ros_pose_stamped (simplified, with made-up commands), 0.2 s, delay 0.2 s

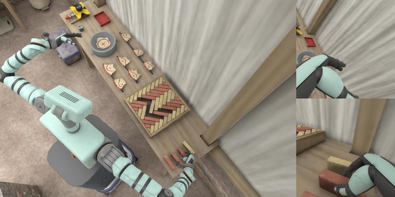R 366 -494 846, 14 59 -79, 97 -24 0, 12, tips 13 21 105, 13 53 106, 5 37 57. L 377 331 1322, 56 -82 -10, -74 -55 38, 81, tips 13 10 103, 18 -89 104, 3 -89 105. Base. Camera 20 -487 2343, 30 26 -92, 65 -76 0
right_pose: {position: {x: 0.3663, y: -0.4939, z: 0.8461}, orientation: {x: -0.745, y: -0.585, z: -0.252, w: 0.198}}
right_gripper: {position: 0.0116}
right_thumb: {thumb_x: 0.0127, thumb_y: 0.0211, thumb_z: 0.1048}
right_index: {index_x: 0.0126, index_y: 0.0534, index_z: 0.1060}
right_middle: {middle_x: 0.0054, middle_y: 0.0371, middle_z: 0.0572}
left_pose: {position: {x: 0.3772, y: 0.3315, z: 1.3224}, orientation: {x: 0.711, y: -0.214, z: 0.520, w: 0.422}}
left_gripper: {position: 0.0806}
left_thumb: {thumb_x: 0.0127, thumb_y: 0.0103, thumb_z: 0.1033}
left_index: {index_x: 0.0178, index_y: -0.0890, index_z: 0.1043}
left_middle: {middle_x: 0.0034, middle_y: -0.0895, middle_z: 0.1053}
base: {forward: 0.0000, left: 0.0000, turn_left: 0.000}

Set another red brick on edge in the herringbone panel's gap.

right_pose: {position: {x: 0.3696, y: -0.4823, z: 0.9143}, orientation: {x: -0.733, y: -0.599, z: -0.248, w: 0.203}}
right_gripper: {position: 0.0000}
right_thumb: {thumb_x: 0.0133, thumb_y: 0.0299, thumb_z: 0.1029}
right_index: {index_x: 0.0138, index_y: 0.0437, index_z: 0.1035}
right_middle: {middle_x: 0.0054, middle_y: 0.0372, middle_z: 0.0543}
left_pose: {position: {x: 0.3771, y: 0.3309, z: 1.3226}, orientation: {x: 0.711, y: -0.214, z: 0.520, w: 0.422}}
base: {forward: 0.0000, left: -0.0001, turn_left: 0.000}
